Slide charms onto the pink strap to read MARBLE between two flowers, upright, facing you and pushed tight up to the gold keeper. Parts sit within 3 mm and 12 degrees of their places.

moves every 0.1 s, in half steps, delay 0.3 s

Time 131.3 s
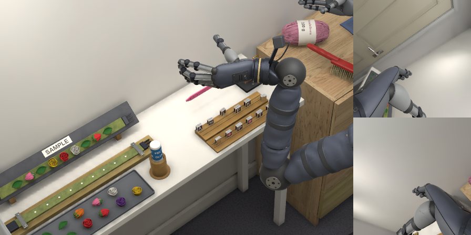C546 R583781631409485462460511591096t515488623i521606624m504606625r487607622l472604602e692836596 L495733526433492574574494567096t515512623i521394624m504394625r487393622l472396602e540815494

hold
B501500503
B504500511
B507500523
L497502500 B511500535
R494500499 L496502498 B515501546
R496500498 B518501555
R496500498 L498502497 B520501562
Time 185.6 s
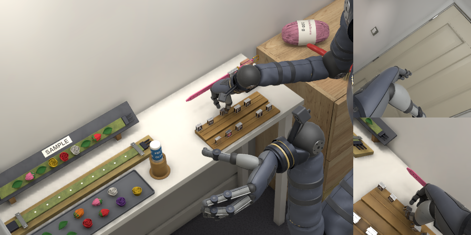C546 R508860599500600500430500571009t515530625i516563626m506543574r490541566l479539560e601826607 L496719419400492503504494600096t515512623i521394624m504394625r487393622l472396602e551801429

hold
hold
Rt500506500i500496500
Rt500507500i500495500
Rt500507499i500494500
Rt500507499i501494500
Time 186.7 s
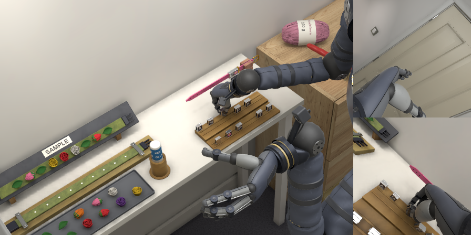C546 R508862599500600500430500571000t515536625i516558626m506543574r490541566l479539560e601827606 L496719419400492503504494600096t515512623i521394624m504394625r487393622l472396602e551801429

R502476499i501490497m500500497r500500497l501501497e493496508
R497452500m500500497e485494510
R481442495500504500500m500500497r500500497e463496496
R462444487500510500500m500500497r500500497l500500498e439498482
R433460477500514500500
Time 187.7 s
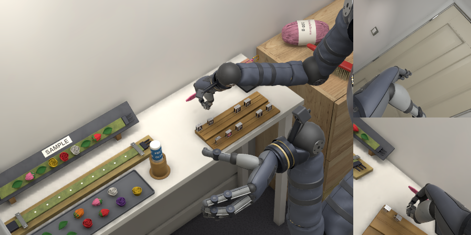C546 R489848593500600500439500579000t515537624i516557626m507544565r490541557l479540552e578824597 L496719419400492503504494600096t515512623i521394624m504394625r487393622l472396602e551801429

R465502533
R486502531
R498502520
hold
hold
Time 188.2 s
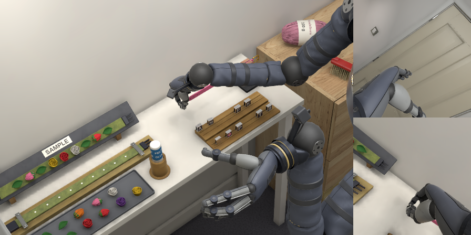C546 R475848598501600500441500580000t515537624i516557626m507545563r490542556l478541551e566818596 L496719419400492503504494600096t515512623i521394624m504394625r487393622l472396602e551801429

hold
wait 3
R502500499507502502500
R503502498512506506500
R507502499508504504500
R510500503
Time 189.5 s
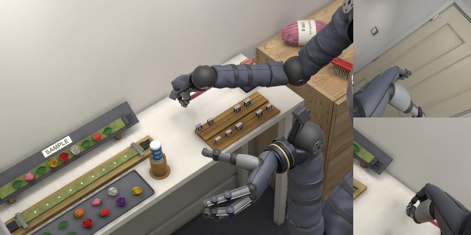C546 R476849599498600506442494582000t515537624i516557626m507545563r490542556l478541551e569820596 L496719419400492503504494600096t515512623i521394624m504394625r487393622l472396602e551801429

hold
hold
hold
R505500503t501518494i503482493m500500501r500501501l500500501
R511500507t502528487i505473486
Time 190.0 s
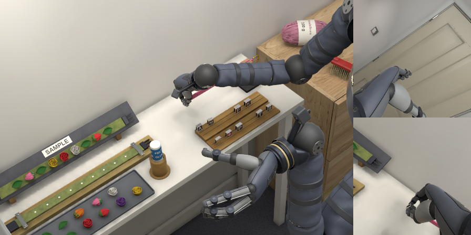C546 R478849600498600506442494582000t516537624i516557626m507545563r490542556l478541551e570820598 L496719419400492503504494600096t515512623i521394624m504394625r487393622l472396602e551801429

R518500514t503531485i506470483r500501500
R526498520t503531485i506469483l500500499
R543500532m500500499
R558500544r500500499
R573502554502500499500
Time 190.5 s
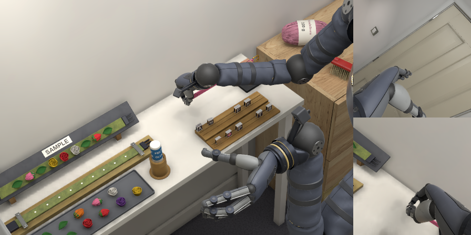C546 R480849602498600506442494581000t516538624i517557625m507545564r490543557l478541552e573821600 L496719419400492503504494600096t515512623i521394624m504394625r487393622l472396602e551801429

R584502561
R589500564e586500554
R588500566e588494553
R580500559e580490544
R568500551e570488534
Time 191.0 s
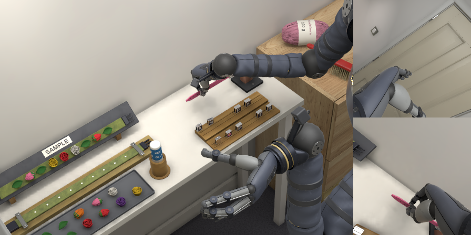C546 R496849614498600506442494581000t517538624i517557625m507545563r490543556l478541551e591823611 L496719419400492503504494600096t515512623i521394624m504394625r487393622l472396602e551801429

R550500537e553490525
R534500524
R518500514
hold
hold
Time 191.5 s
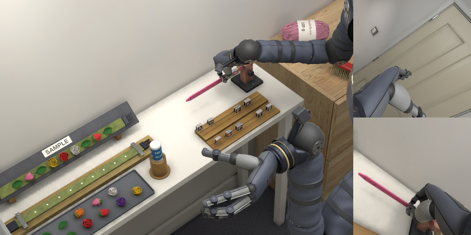C546 R513849626498600506442494581000t517538624i517556625m507545563r490543556l478541551e607821619 L496719419400492503504494600096t515512623i521394624m504394625r487393622l472396602e551801429

hold
hold
hold
hold
R507500505t500516494i502484493
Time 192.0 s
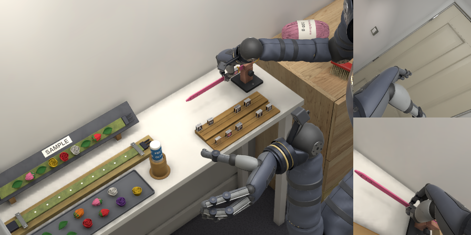C546 R514849627498600506442494581000t517538624i517556625m507545563r490543556l478541551e607821619 L495719419400492503504494600096t515512623i521394624m504394625r487393622l472396602e551801429

R502502503t501500500i500499500
Rt500499500i500501500
R504498502t500498500i500503500
R502478499t499497500i500503500
R502460493t499494500i500505500m500500502r500499502l500500501
R525466477497500500500t498495500i499504500m500497504r500497503l501497503
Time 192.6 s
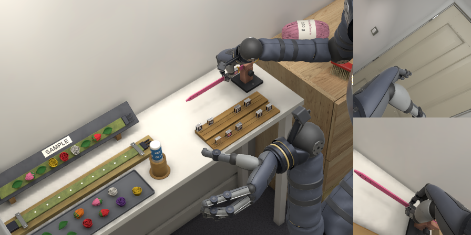C546 R514848627498600506442494581002t518536625i517559626m507545563r490543556l478541551e607821619 L496719419400492503504494600096t515512623i521394624m504394625r487393622l472396602e551801429

R553484461493498498500i499502500m500500505r500498506l501498505 L500500497
R574500452493498498500m500498506r500499504l501499503
R581512448493498498500m500500507l501500502e573500488
R583528447t499500500r500500502l500501503e580496485 L501500502
R579538448496500498500m499501503e582494478
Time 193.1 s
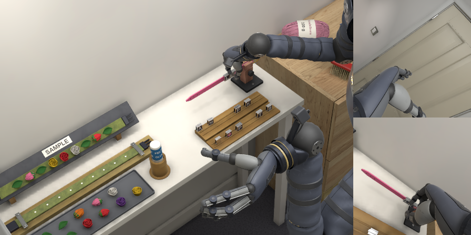C546 R524843620499600503441497581008t516530625i516564626m507544568r490541561l478539555e613821618 L496719419400492503504494600096t515512623i521394624m504394625r487393622l472396602e551801429

R570544453m499501502r500500502l500500503e577492475
R562546459r500500502
R550538466m500500501r500500502
R535526477r500500502l501500501
R517514489
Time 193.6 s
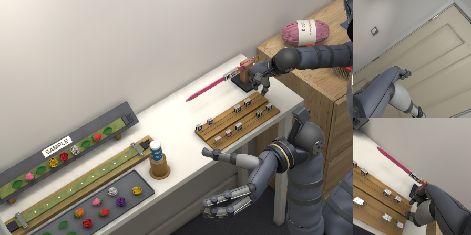C546 R544852606500600500441500581009t515530625i516563626m506544574r490541564l478539559e634819612 L496719419400492503504494600096t515512623i521394624m504394625r487393622l472396602e551801429

hold
hold
R500500500
hold
hold
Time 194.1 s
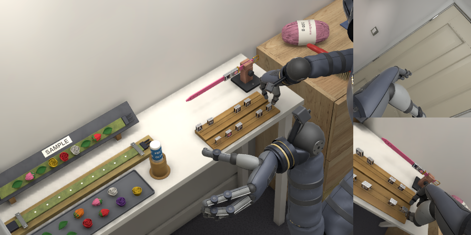C546 R548856603500600500441500581008t515530625i516563626m506543574r490540566l479539560e639818610 L496719419400492503504494600096t515512623i521394624m504394625r487393622l472396602e551801429

hold
R496512498500498500500
R492522493500494500500
R492528493500494500500
R496526495500496500500
R499526498
R500524500
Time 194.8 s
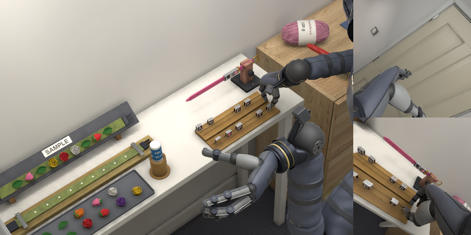C546 R548859602500600500439500579008t515530625i516563626m506543574r490540566l479539560e639818610 L496719419400492503504494600096t515512623i521394624m504394625r487393622l472396602e551801429

R500514500
hold
hold
Rt500505500i500496500
Rt500506500i500495500
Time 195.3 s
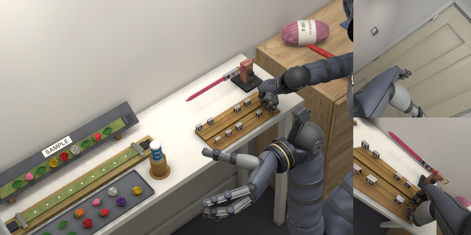C546 R547865602500600500438500579008t515530625i516563626m506543574r490540566l479539560e639819609 L496719419400492503504494600096t515512623i521394624m504394625r487393622l472396602e551801429

Rt500506500i500494500
Rt500505500i500494500
hold
Rt501505498i501495498m500500499
Rt501509496i502492496m500500497r500500497l500500498
Rt501511496i502490496
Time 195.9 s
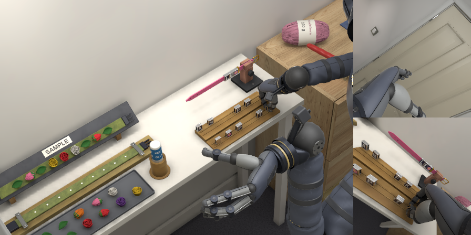C546 R547864602500600500438500579000t515536625i516558626m506543574r490540566l479539560e639819609 L496719419400492503504494600096t515512623i521394624m504394625r487393622l472396602e551801429

R500496500m500500497r500500497l501500497e498498507
R500476500m500500497r500500497e496498511
R499454498m500500497l501501498e492500509
R492440499m500500497r500500497l500500498e482506506
R479438496e464514503
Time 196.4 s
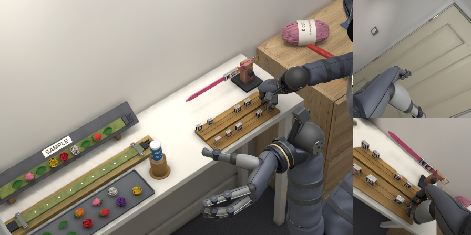C546 R547864602500600500438500579000t515537624i516557625m506544571r490540563l479539557e639818610 L496719419400492503504494600096t515512623i521394624m504394625r487393622l472396602e551801429

R448456493m500500497r500501497l500500498e431528493
R418478486e402536483
R401492484500502500500m500500497r500501497l500501498e389534476
R398494484e390526474
R400494483500502500500m500501497r500501498l500501498e394516472
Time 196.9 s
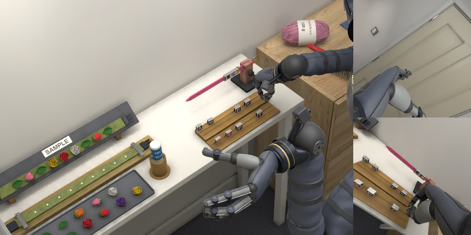C546 R539850601500600500438500579000t515537624i516557626m506544567r490541559l479540554e625824609 L496719419400492503504494600096t515512623i521394624m504394625r487393622l472396602e551801429

R400492483e396508472
R401492484e401502471
R401494484501502502500e404496472
R400494483e406488472
R401494484
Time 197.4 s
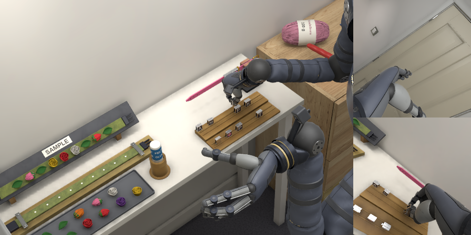C546 R512849596501600500440500580000t515537624i516557626m506545563r490542556l478541551e596827602 L496719419400492503504494600096t515512623i521394624m504394625r487393622l472396602e551801429

R402496486
R407498492
R423500510
R444502526
R468504533
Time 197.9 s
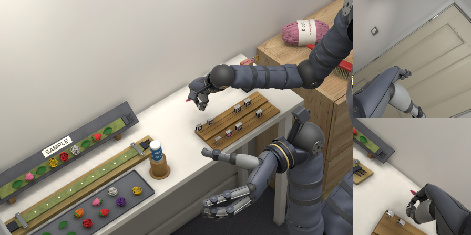C546 R485848592501600500440500580000t515537624i516557626m506545563r490542556l478541551e572822594 L496719419400492503504494600096t515512623i521394624m504394625r487393622l472396602e551801429

R488502530t502510497r499501500l500501499
R499500518
hold
hold
hold
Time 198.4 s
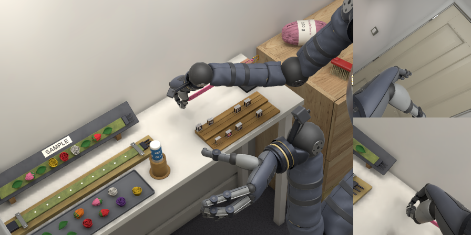C546 R474848598500600500440500580000t515537624i516557626m506545563r490542556l478542551e566819595 L496719419400492503504494600096t515512623i521394624m504394625r487393622l472396602e551801429

hold
hold
R500500500
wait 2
R502502499504506499500
R504504499508508501500
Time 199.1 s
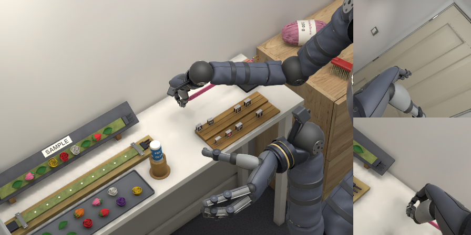C546 R474848598500600500440500580000t515537624i516557626m506545563r490543556l478542550e567819595 L496719419400492503504494600096t515512623i521394624m504394625r487393622l472396602e551801429

R507502499506506501500
R508500504503502500500
R509500508
R510502510
R511500507
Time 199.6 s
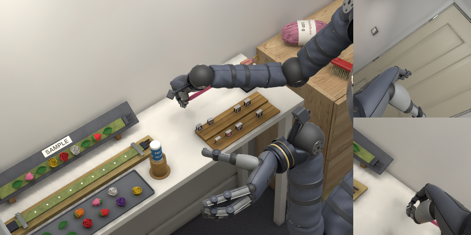C546 R476849599500600504444496583000t515537624i516557626m506545563r490543556l478542550e567819594 L496719419400492503504494600096t515512623i521394624m504394625r487393622l472396602e551801429

R509500505
R507500505
hold
hold
hold
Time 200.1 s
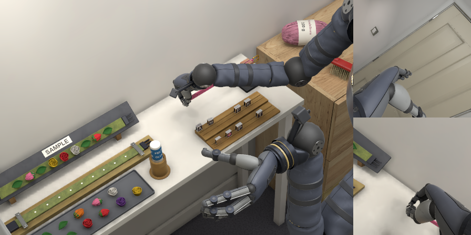C546 R477849600500600504443496582000t516537624i516557626m506545563r490543556l478542550e569820596 L496719419400492503504494600096t515512623i521394624m504394625r487393622l472396602e551801429

R505500503t502517494i503482493m500500501r500500501l501499501
R511500507t503527488i505473486
R517500512t504531486i505469484
R525500519t504530485r500500499e519504521
R538500529m500500499l500501500
R551502539
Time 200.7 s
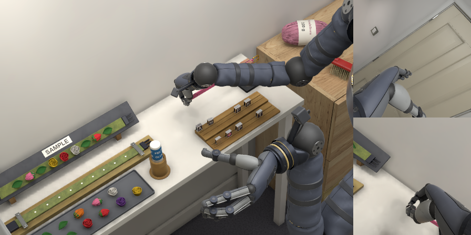C546 R479849601499600504443496582000t516538624i517556625m506545564r490543557l478541551e571821597 L495719419400492503504494600096t515512623i521394624m504394625r487393622l472396602e551801429

R567502549t503529486i506469483
R579500558
R584500561
R581500561
R573500554
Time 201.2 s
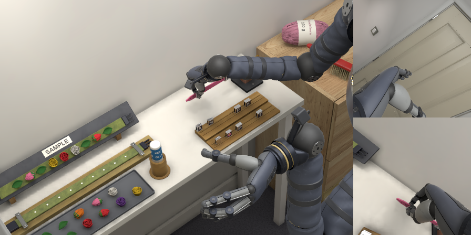C546 R492849611499600504443496582000t517538624i516557625m506545563r490543556l478542551e584823606 L495719419400492503504494600096t515512623i521394624m504394625r487393622l472396602e551801429

R560500544e559492535
R543500532
R530500522
hold
hold
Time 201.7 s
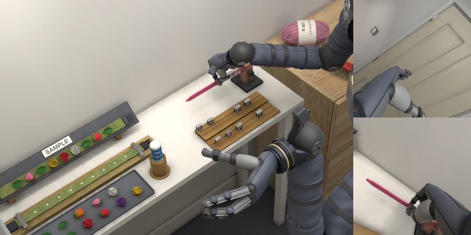C546 R509848623499600504443496582000t516538624i516557625m506545563r490543556l478542551e600823615 L496719419400492503504494600096t515512623i521394624m504394625r487393622l472396602e551801429

R509500508
hold
hold
hold
hold
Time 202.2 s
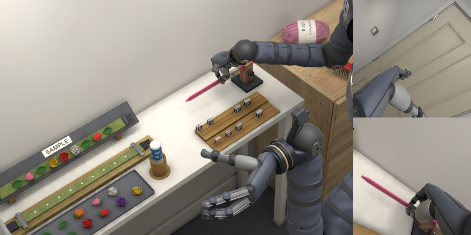C546 R509848624499600504443496582000t517538624i516556625m506545563r490543556l478542551e602823615 L495719419400492503503494600096t515512623i521394624m504394625r487393622l472396602e551801429

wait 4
Rt501528487i506471484
R507502505t500514495i502485494
R505502503t500499500i500501500
R504502502t500499500i500502500
R501498502t500497500i500503500
R499476498499498498500t500497500i500503500
R497458492500492500500t499495500i499504500m500499503r500499502l500499502
R493464478500468500500t498496500m500500504r500497504 L500500497
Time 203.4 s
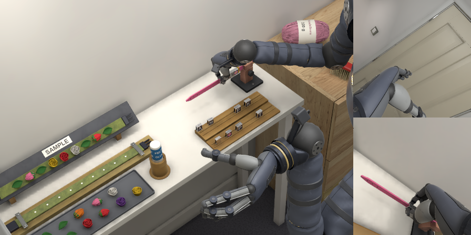C546 R510849624500600505444496582001t518536624i516559626m506545563r490543556l478542551e601823615 L496719419400492503504494600096t515512623i521394624m504394625r487393622l472396602e551801429

R493482462499442498500m500497506r500498506l501498505
R495496455499426498500m500499506r500499504l500499504
R495502455499420498500m500500504l500500503
R494502454496416498500m500501504r500500502l500500502e521456562 L500500503
R493502452496416498500m500501503r500500502
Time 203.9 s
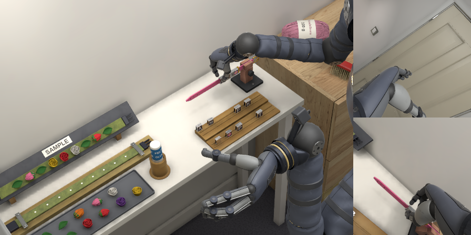C546 R508842618500600504422497562007t516531624i515563626m506543568r490540561l478540555e604819622 L496719419400492503504494600096t515512623i521394624m504394625r487393622l472396602e551801429

R494504451496416498500r500500502
R493504449497416500500m500500502r500500502l501500501
R493504449497416500500r500500502
R493508452497416500500
R493512452497418500500r500500501l500499501e452480510
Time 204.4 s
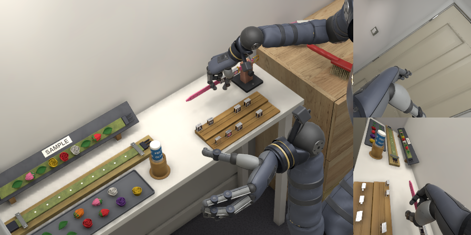C546 R507843605500600502401500490008t516531624i515564626m507544573r490540564l478540558e604807637 L496719419400492503504494600096t515512623i521394624m504394625r487393622l472396602e551801429

R491514451499418498500e441496493
R492516448499416498500e432504482
R491518451499416498500e428508473
R491520451497416500500
R493522449498416501500
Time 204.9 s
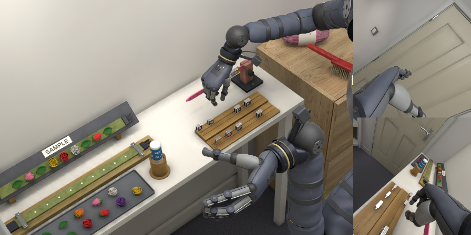C546 R505845592500600501436501423008t516531624i515563626m507543574r490540566l478539559e590803638 L496719419400492503504494600096t515512623i521394624m504394625r487393622l472396602e551801429

R493524449500416500500
R493524449500418500500
R493522452500422500500
R492520455500426500500
R494514464500442500500
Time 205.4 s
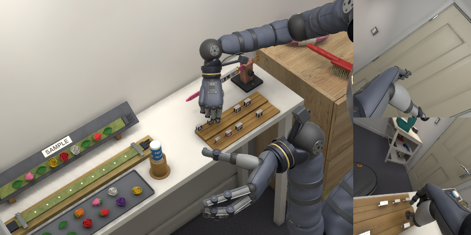C546 R503851578500600500509500400008t516531624i515563626m507543574r490540566l478539559e569804626 L496719419400492503504494600096t515512623i521394624m504394625r487393622l472396602e551801429

R496510475500460500500
R500506490500478500500
R500502497
hold
hold
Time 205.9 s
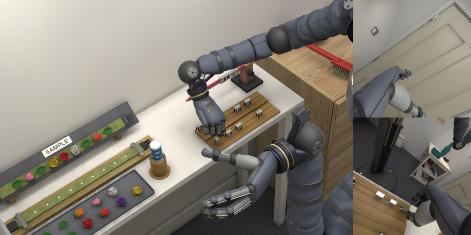C546 R502856568501600500558500419008t516531624i515563626m507543574r490540566l478539559e556803614 L496719419400492503504494600096t515512623i521394624m504394625r487393622l472396602e551801429

hold
hold
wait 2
R505512503501498502500
R508524507501496502500
R508528507
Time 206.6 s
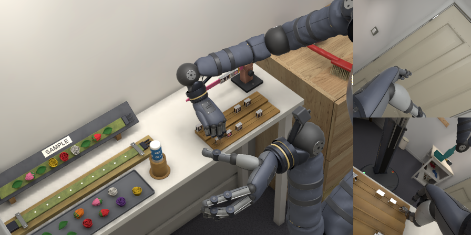C546 R502856568501600500559500419008t516531624i515563626m507543574r490540566l478539559e556803614 L496719419400492503504494600096t515512623i521394624m504394625r487393622l472396602e551801429

R507526505499498498500
R504526502
R502524499
R502516499
hold
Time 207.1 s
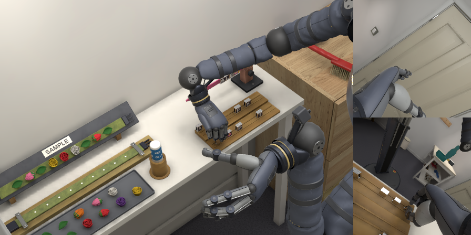C546 R503862570501600500561500421008t516531624i515563626m507543574r490540566l478539559e557804613 L496719419400492503504494600096t515512623i521394624m504394625r487393622l472396602e551801429

hold
hold
Rt500504500i501494500
hold
Rt500504500i501494500
Rt499504500i500494500
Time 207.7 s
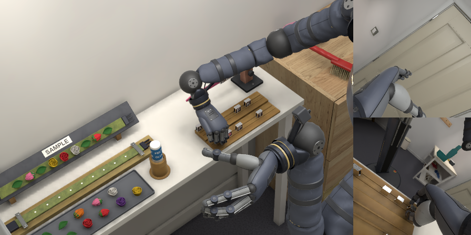C546 R504865570501600500561500421008t516531624i515563626m507543574r490540566l478539559e557805613 L496719419400492503504494600096t515512623i521394624m504394625r487393622l472396602e551801429

Rt499504500i500494500
Rt500502499i500496498
Rt501507497i501493496m500500498r500500498l501500499
Rt502510496i502490495m500500497r500500497l501501497
R500486500m500500497
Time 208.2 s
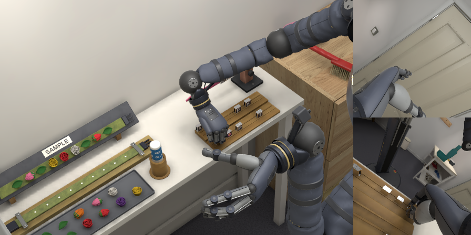C546 R504865570501600500561500421000t515534625i516556627m507543574r490540566l478539559e557805613 L496719419400492503504494600096t515512623i521394624m504394625r487393622l472396602e551801429

R500462500m500500497r500500497l501500497
R498442501500504503500m500500497r500500497l500500498
R497434502500512500500m500500497l500500498
R492446506500532500500m500500497r500500497l500500498
R486470511500558500500
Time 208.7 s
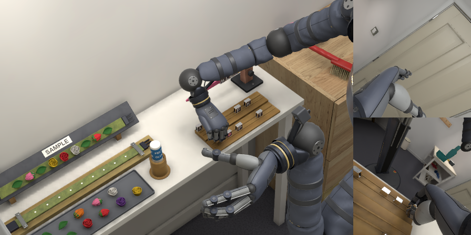C546 R503860570500600500561500421000t515535624i516556625m507543570r490540562l479540556e558803615 L496719419400492503504494600096t515512623i521394624m504394625r487393622l472396602e551801429

R483490514500574500500m500500497r500501497l500501498
R481496515500578500500
R481496515500580500500m500500497r500501498l500501498
R481494515498580501500
R481494515498580501500
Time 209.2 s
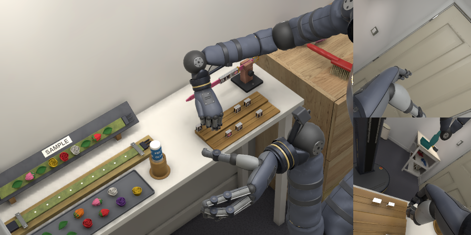C546 R500850572500600500519500402000t515535624i516556625m507544566r490540558l478540553e566805623 L496719419400492503504494600096t515512623i521394624m504394625r487393622l472396602e551801429

R481496515500580500500m500501499r500501499l500501499
R480496516500580500500
R480496516500580500500
R478496517500580500500m500501499r499502499
R478498517500580500500
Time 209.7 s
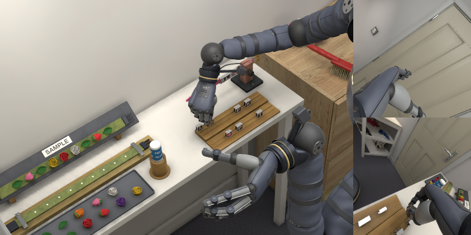C546 R495849576500600500448500415000t515535624i516556625m507544564r490541556l478542551e578808628 L496719419400492503504494600096t515512623i521394624m504394625r487393622l472396602e551801429

R476498519500580500500
R478498520500580500500
R476498521500580500500
R475500523502580499500
R473500521502580499500
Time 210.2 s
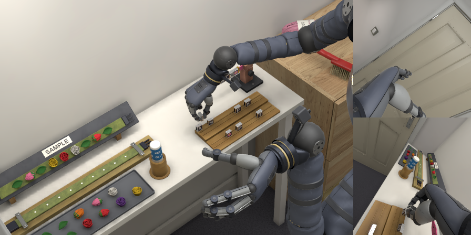C546 R489848581500600499404500473000t515535624i516556625m507545563r490543556l478542551e583815621 L496719419400492503504494600096t515512623i521394624m504394625r487393622l472396602e551801429

R473500521502580499500
R476500521502580499500
R476500521502580499500
R474502525502568499500
R471504531502550499500
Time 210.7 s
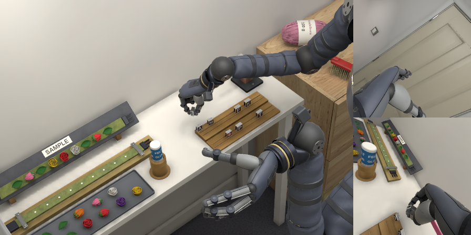C546 R482848588500600499411500545000t515535624i516556625m507545563r490543556l478542551e576821603 L496719419400492503504494600096t515512623i521394624m504394625r487393622l472396602e551801429

R475504535502530499500
R485504535
R493502526
hold
hold
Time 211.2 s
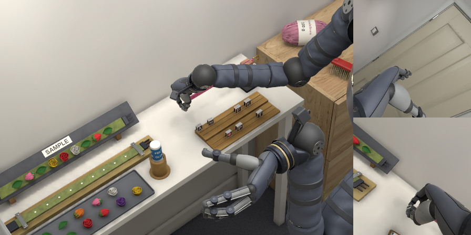C546 R475848596500600500441500580000t515535624i516556625m507545563r490543556l478542551e567819595 L496719419400492503504494600096t515512623i521394624m504394625r487393622l472396602e551801429

hold
hold
hold
hold
hold
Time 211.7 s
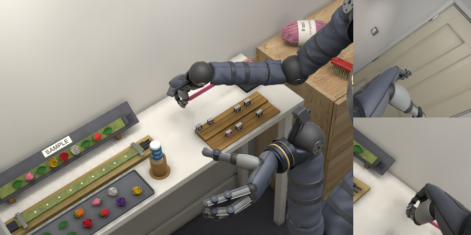C546 R474848598500600500440500580000t515535624i516556625m507545563r490543556l478542551e566819596 L496719419400492503504494600096t515512623i521394624m504394625r487393622l472396602e551801429

hold
R500500500502504496500
R501500502504508492500
R502500503
R505500503
R508500507
